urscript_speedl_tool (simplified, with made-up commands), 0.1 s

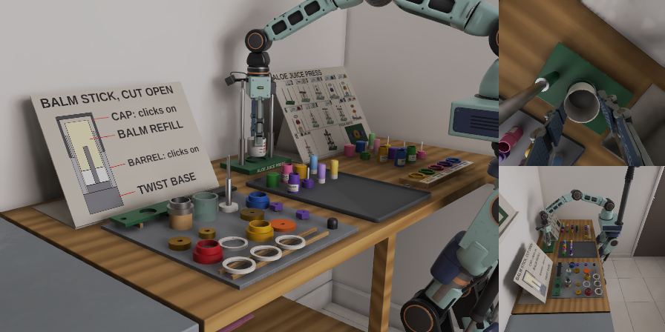R 27 351 1639, 0 100 0, -13 0 99, 54. Base. Camera 441, 0 26 97, 100 -1 0

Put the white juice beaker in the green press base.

speedl(in_tool([0.004, 0.005, 0.043, 0.00, 0.00, 0.00]), a=5)
rq_move(166)
set_base([0.000, 0.000, 0.00])
